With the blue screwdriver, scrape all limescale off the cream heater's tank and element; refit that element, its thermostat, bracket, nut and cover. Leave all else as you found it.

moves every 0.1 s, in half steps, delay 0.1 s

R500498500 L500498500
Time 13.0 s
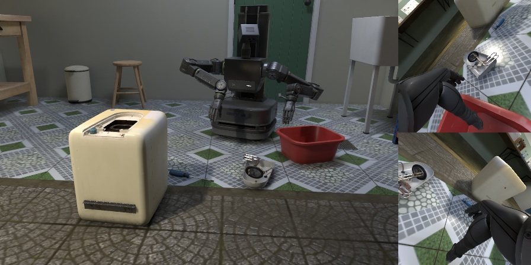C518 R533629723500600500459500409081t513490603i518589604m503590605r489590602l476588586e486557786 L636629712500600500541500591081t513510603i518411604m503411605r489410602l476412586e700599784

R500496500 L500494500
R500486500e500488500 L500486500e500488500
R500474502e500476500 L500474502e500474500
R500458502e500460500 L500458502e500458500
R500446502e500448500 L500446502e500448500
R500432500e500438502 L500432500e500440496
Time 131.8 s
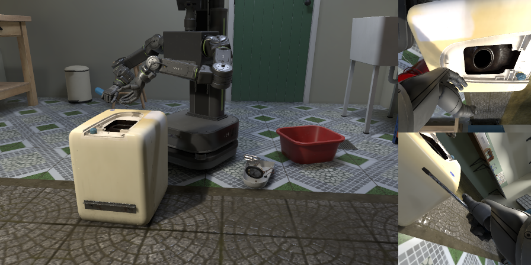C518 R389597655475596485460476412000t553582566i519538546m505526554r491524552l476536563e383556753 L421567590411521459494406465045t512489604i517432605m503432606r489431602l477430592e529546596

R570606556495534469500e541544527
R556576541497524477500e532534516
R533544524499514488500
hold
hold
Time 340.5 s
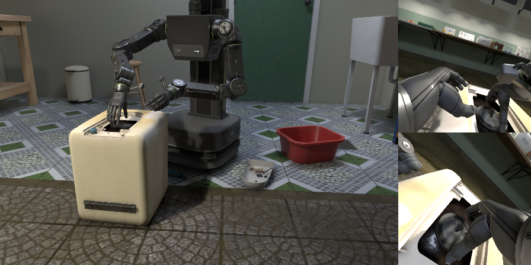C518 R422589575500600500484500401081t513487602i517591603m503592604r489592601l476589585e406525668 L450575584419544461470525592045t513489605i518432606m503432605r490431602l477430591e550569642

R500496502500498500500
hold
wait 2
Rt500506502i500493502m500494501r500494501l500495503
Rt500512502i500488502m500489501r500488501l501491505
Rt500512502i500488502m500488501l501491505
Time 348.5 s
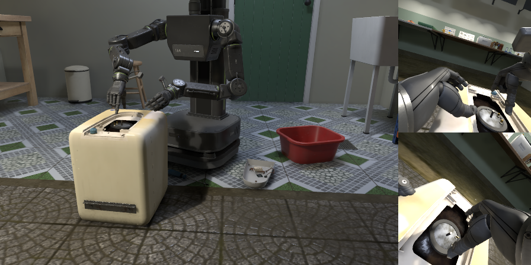C518 R422578575500600500485500401057t513493604i513586605m505538572r491534571l482535573e403520669 L450575584419544461470525592045t513489605i518432606m503432605r490431602l477430591e550569642

Rm500499494r500500492l500501486
Ri500504499m500500496r500501497
Rt500505501i500495500l500500498 L499488494494502499500
Rt500510501i500489500r500500499 L496464479481506494500
Rt500513501 L494440465467512490500
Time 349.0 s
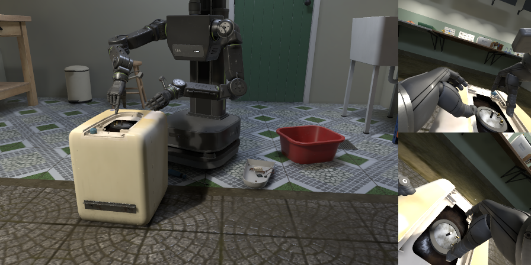C518 R422578575500600500485500401055t513492604i513583606m505537563r492534556l482533551e403520669 L450574584419544461470526592045t513489605i518432606m503432605r490431602l477430591e550569642

Rt500510502i500495501m500500499r500500499l501500499 L491426457459516487500
Rt500501500i500504499r501500500 L491420455455516487500
Rt500502500i500500499 L491420457453516487500
Rt500516499i501483499m500500499r500500499l500500499 L490422461453516485500
Rt502535495i503465495m500500497r500500497l500500498 L490424465452516482500
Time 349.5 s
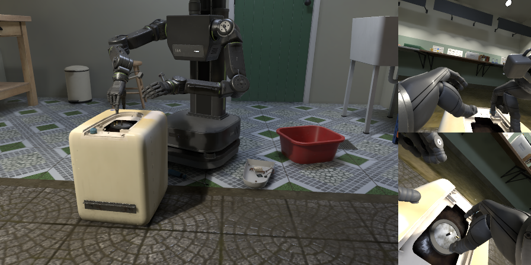C518 R422578575500600500485500401041t513502605i513576606m505537562r492534555l482533550e403520669 L448560575419540458482552583045t513489605i518432606m503432605r490431602l477430591e552564633

R502492518500494500500t500499500i500502500m500500501r499500500l500500501 L490426467454514483500
R502478551500480500500t500488500l500500501 L488428468454514481500
R506466583500466500500m500500502r500500502 L487432472454514481500
R510458604500456500500e420476579 L485436476454512479500
R520458609500452500500e426472580 L484440478454512479500
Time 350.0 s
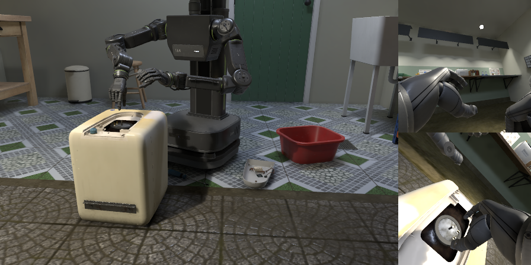C518 R423575583499600500496500400037t513505605i513574606m505537562r492534555l482533550e397519673 L446547569419537454498577564045t513489605i518432606m503432605r490431602l477430591e553557624

R532462606500450498500 L484444482454512479500
R547470600502450498500 L482448482454512477500
R564474590502448498500 L482450486454510477500
R582482578502448498500 L477454487455510475500
R599490568502448498500 L477458489457508475500
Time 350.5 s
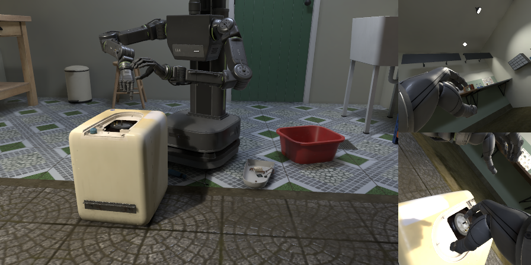C518 R430569601499600500528500404040t513504605i513575606m505537562r492534555l482533550e386514687 L442536565421534449515591538045t513489605i518432606m503432605r490431602l477430591e552550617

R616498558502450498500 L475462491457508475500
R629506547500452500500e522506466 L475468493457508473500
R639512538500454500500 L472470495457508473500
R642516528500456500500 L470472495457508473500
R644518523500458498500 L468476496457508471500
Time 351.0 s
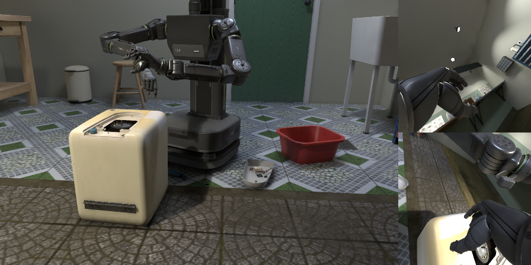C518 R453569611499600500557500418040t513504605i513575606m505537562r492534555l482533550e387515684 L437530563424532443533594509045t513489605i518432606m503432605r490431602l477430591e550544612

R645520519500458498500 L466480498457508471500
R625518514500466498500 L464484500457506471500
R585512510500476500500 L462488500459506469500
R544506505500488500500 L460490501459506469500
L459494503459506469500
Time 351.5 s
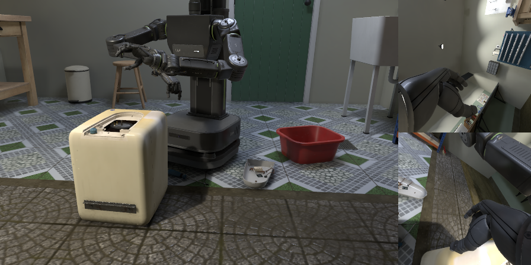C518 R476573614499600500574501433040t513504605i513575606m505537562r492534555l482533550e398519673 L430527562428530438550584481045t513489605i518432606m503432605r490431602l477430591e545538608

L459496503460506467500
L457500505460506467500
L455502505460508467500e456484497
R500498502 L455504505461506467500e451504504
L455508503462506465500e449504506
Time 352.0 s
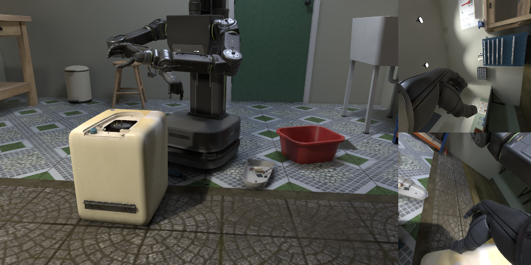C518 R477573614500600500575501434040t513504605i513575606m505537562r492534555l482533550e400519672 L422526562431527433565563458045t513489605i518432606m503432605r490431602l477430591e539532605

L457510503464504464500e454490501
L457512503462506463500e454474495
L457512505464506464500e457466493
L457514505464506464500
L457516505464506464500
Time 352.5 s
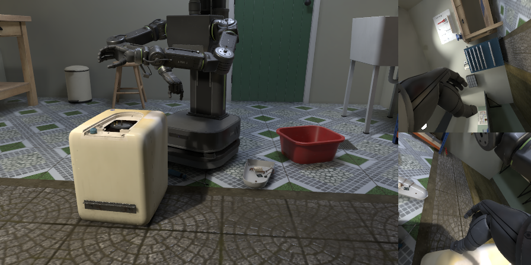C518 R477573614500600500575501434040t513504605i513575606m505537562r492534555l482533550e399519672 L413529562434526429575534443045t513489605i518432606m503432605r490431602l477430591e530530605

L459518505464506462500
L459516505466506462500
L465514504472506467500
L477508503480504478500
hold
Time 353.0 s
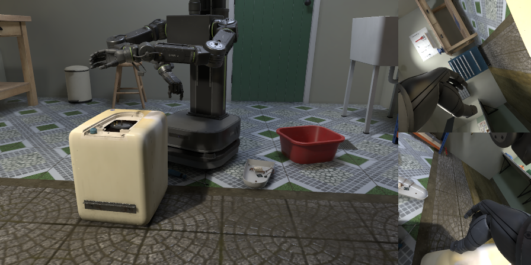C518 R477573614500600500575501434040t513504605i513575606m505537562r492534555l482533550e399519672 L405533563438525426577502436045t513489605i518432606m503432605r490431602l477430591e521523604

hold
hold
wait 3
L502500504
L501500506
hold
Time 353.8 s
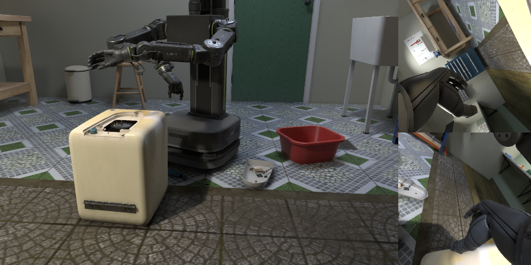C518 R477573614500600500575500434040t513504605i513575606m505537562r492534555l482533550e399519672 L405533563438525426576498436045t513489605i518432606m503432605r490431602l477430591e519522604

hold
hold
hold
B497500502
B488500507
B475499516
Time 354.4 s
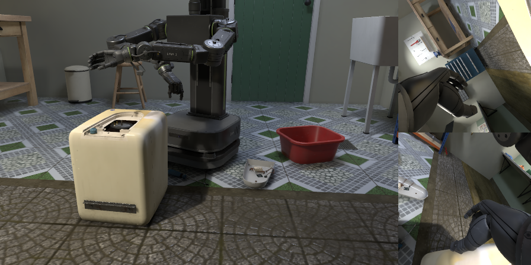C518 R478573614500600500575500434040t513504605i513575606m505537562r492534555l482533550e400519672 L405533563438525425577498436045t513489605i518432606m503432605r490431602l477430591e519522604

B461499525
B450498532
B442498537
B438497540
B437497541
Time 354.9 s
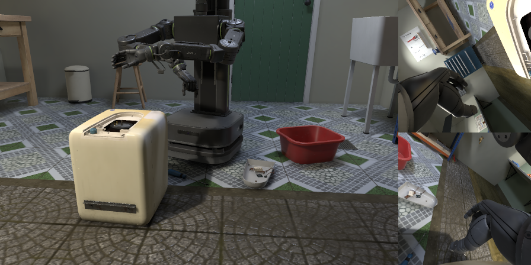C518 R497573631500600500581501441040t513504605i513575606m505537562r492534555l482533550e413519681 L429533573445525420582498443045t513489605i518432606m503432605r490431602l477430591e539522625

B439497539
B445498535
B455498529
B467499522
B480499513
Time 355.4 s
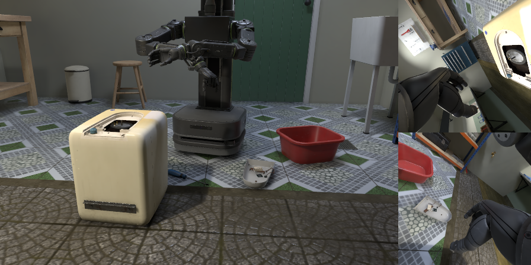C518 R521573658499600500588501453040t513504605i513575606m505537562r492534555l482533550e432519696 L462533592456524413589498455045t513489605i518432606m503432605r490431602l477430591e563522658

B493500507
B501501511
B503503524
B504504539
L504494504500500500500 B504506552
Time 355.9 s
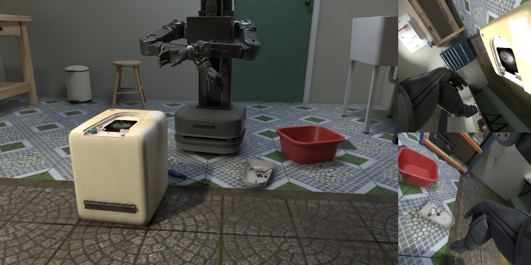C518 R528573662500600500591500458040t513504605i513575606m505537562r492534555l482533550e437519696 L472534592462525411592498460045t513489605i518432606m503432605r490431602l477430591e571522664

B505507562
B506508570
B507508575
L500498502 B506508576
B506508574
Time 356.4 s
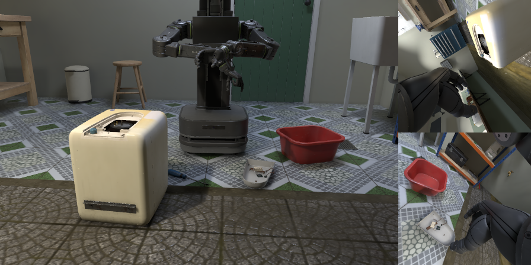C518 R555573662500600500598500479040t513504605i513575606m505537562r492534555l482533550e459519674 L517533581483525405598498482045t513489605i518432606m503432605r490431602l477430591e596522674

B506507569
B505506562
B504505551
B503504538
B503503524
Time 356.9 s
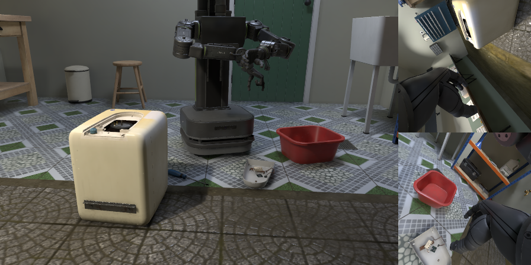C518 R582573668499600500600501503040t513504605i513575606m505537562r492534555l482533550e486519657 L564533581506525403600498505045t513489605i518432606m503432605r490431602l477430591e619522690

hold
hold
hold
hold
hold
